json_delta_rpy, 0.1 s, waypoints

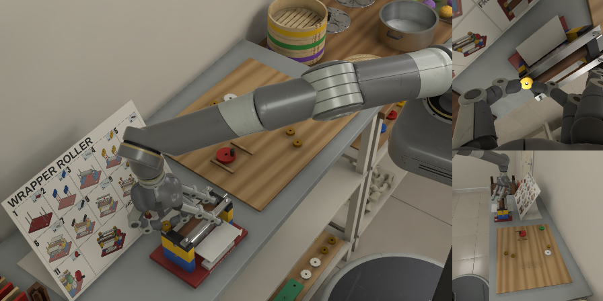R 560 470 141, -6 -10 -99, -74 -66 11, 17, tips 0 -23 158, 30 118 163, 0 17 160, -30 115 164. Base. Camera -48 1265 1397, 34 -61 -71, -88 -47 -2

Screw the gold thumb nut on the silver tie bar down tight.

{"arm": {"position": {"x": -0.1, "y": -1.8, "z": -1.8}, "rotation": {"roll": -0.3, "pitch": -1.4, "yaw": -11.0}, "grip": 0.01, "thumb": {"thumb_x": 0.0, "thumb_y": 8.0, "thumb_z": -3.0}, "index": {"index_x": 0.0, "index_y": -1.0, "index_z": 0.0}, "middle": {"middle_x": 0.0, "middle_y": -10.0, "middle_z": -5.0}, "ring": {"ring_x": 0.0, "ring_y": -2.0, "ring_z": 2.0}}, "base": {"forward": 0.1, "left": 0.0, "turn_left": 0.0}}
